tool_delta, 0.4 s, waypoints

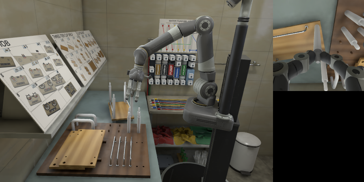R -16 437 1180, -20 98 -4, 0 -4 -100, 6, tips 0 -17 175, 30 95 177, 0 12 177, -30 94 176. Camera 647, 1 33 94, 100 -3 0

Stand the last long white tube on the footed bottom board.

R502499507500500500494t500508497i500500500m500487495r500500500
